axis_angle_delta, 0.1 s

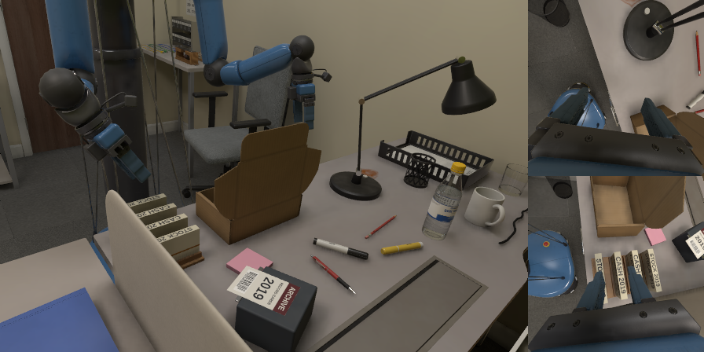R 435 -256 172, 32 46 -83, 95 -12 30, 42. L 462 315 189, 18 4 -98, 82 -56 12, 94. Base. Camera 1100 -624 566, -57 68 -46, 73 67 10

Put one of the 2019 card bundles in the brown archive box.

right position: 0.9 -0.2 -1.5; rotation: 0.09 1.00 0.00 4.5
left position: 0.0 0.0 0.0
base: 0.0 0.0 0.0
